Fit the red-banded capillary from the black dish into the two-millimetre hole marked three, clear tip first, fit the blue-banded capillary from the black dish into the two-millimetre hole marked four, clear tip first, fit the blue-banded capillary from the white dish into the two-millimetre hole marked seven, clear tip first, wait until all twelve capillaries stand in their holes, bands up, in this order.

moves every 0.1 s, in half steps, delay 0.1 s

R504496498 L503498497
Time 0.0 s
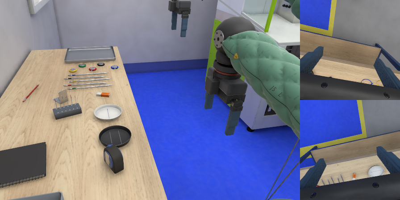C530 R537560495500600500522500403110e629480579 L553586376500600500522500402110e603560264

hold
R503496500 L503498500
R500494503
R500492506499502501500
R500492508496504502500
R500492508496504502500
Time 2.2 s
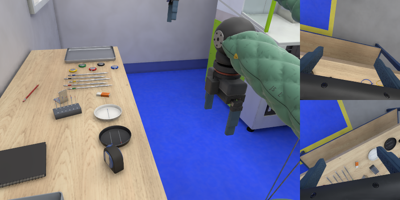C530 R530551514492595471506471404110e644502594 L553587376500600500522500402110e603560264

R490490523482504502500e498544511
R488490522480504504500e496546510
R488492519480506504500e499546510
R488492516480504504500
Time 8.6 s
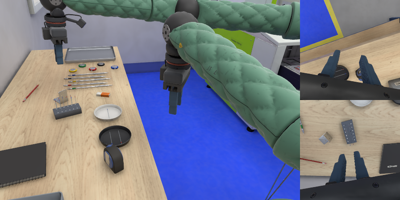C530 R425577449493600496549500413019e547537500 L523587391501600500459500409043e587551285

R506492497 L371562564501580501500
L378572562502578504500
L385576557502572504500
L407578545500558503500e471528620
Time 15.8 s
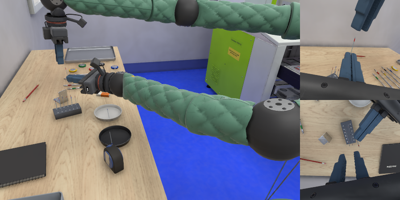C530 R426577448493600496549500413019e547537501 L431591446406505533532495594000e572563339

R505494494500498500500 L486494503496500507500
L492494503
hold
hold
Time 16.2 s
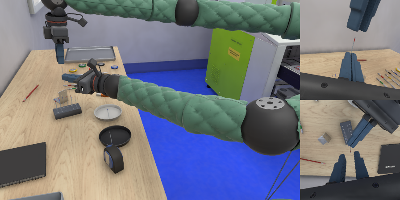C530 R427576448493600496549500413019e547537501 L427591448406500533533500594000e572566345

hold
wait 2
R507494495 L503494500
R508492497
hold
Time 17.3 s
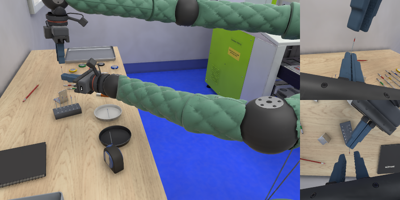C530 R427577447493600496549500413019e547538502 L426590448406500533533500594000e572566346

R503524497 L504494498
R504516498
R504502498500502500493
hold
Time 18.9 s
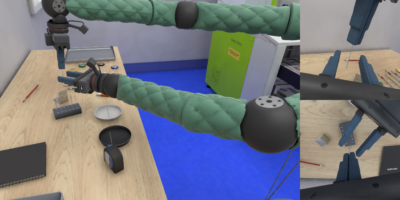C530 R427582447492600496549500413000e547541502 L426590448405500532532500595041e572566346

L508494497
L520494493
L533496487e502506489
L549496479504500496500e501502469
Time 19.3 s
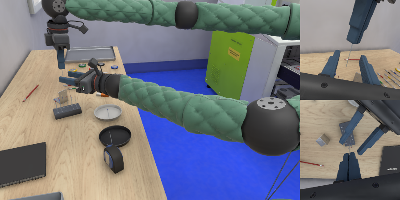C530 R427582447492600496549500413000e547541502 L429590447405501532532500595042e572565344

L558496475511500485500e502498456
L551498471520498472500e501488460
R504496498 L543502471529496459500e500472467
L538506470539490446500
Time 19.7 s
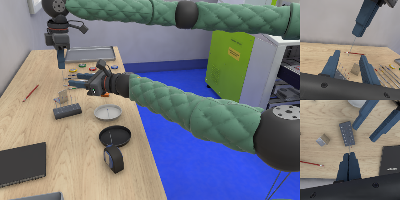C530 R427582447492600496549500413000e547540502 L439591442406510532530486594042e573562331

L537506469543486439500
R504498498 L539508463547478431500e502486480
R504504498 L543508458548470427500e504504484
R504512498 L549518455548462421500
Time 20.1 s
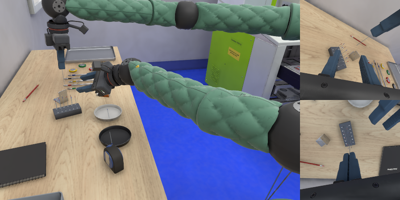C530 R427583447492600496549500413000e547541502 L446593435414542529503448586042e574554322

R504520498 L550518457543454423500
R506530500 L552530458538448426500
R506536500e492518468 L553540457532442426500
R504540498 L553544454527436427500
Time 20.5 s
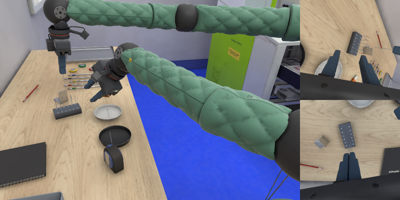C530 R427588447492600496549500413000e547544503 L456599426437575521447439559042e574555318

R503538497 L555546452520430431500
R504538498 L555546455511428437500e492520550
R504536498 L555544455504426439500e491518557
R506538500 L548540460500434446500e490516558
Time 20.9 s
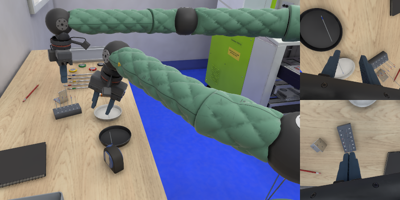C530 R427597447492600496549500413000e548547503 L467609417472595510405470513042e574559321

R504540498 L541544467495444458500e491522557
R501534499 L529540475493458469500
R503530497 L521536484493472480500
R504522498 L511524488495486490500
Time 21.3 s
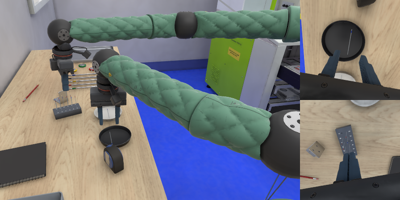C530 R427606447492600496549500413000e548551503 L474618411497600502402498478042e573562327

R504512498 L507514495
R504502498 L504506498
hold
hold
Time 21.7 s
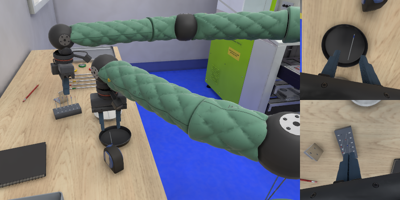C530 R427609447492600496549500413000e548553503 L475621410500600500403500474042e574564329

hold
hold
hold
L501498499
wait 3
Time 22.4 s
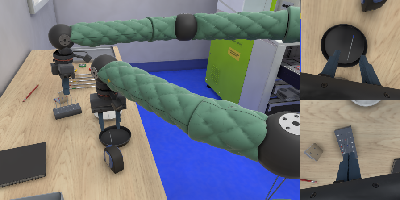C530 R427609447492600496549500413000e548553503 L474622410500600500403500474042e573564329

R506500503
R507504504
R506506503
R501504499
hold
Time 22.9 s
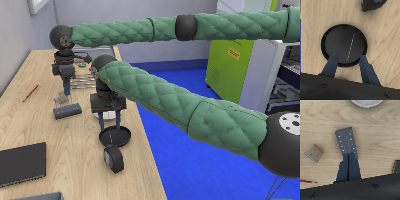C530 R427610448492600496549500413000e548554504 L474622410500600500403500474042e574564329

R503500497
R504500498
R506500500
hold
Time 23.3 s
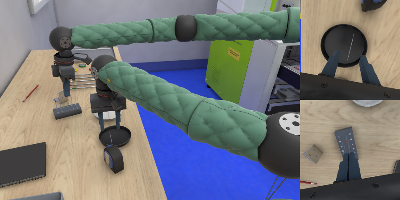C530 R427611448492600496549500413000e548554503 L474622410500600500403500474042e573564329

hold
hold
R504500498 L503506500501500499472
R504506498 L501518501
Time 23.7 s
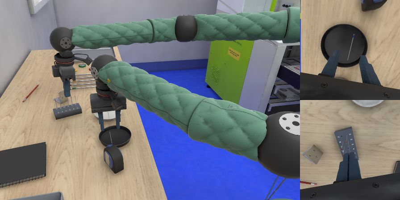C530 R427611448492600496549500413000e548554504 L474622410500600500403500474042e573564329

R503510500 L502530504
R501512499 L502532504
R503510497 L501532501501498501500
R504506498 L503526497
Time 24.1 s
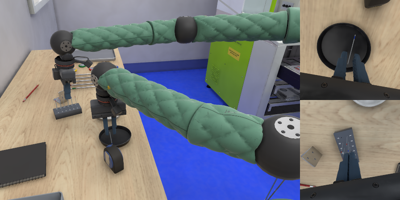C530 R427615448493600496549500413001e548556503 L474628411501600500403501474014e574568331

R504500498 L504518496
R504496498500500500507 L503506497
hold
hold
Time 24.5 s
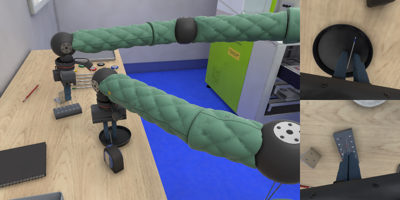C530 R427616448493600496549500413000e548556503 L474632411500600501404500474014e574570331

hold
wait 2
L503498500500500500497
hold
hold
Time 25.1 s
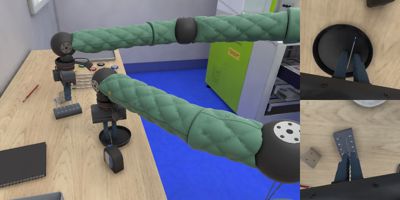C530 R427616448493600496549500413005e548556503 L474632411500600501404500474014e574570331

L504498498500500500497
hold
L503498500500500500497
hold
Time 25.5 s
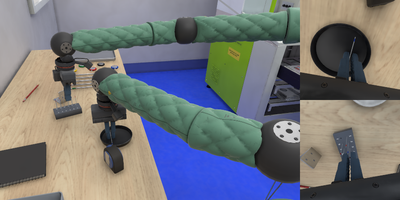C530 R427616448493600496549500413005e548556503 L474632411500600500404500474006e574570331

hold
hold
L503498497
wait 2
R504480498 L504484498
R503460497 L504468498
R504430498 L501452499501502501500
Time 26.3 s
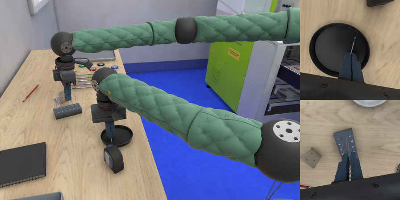C530 R427615448493600496549500413005e548556503 L474632411500600500404500474000e574570331

R504408498500500500513 L500448500502506504500e494476516
R501396499 L497456503503512508500
R498396496e488452451 L492466509503520514500
R495400493e488452443 L484474512504528520500
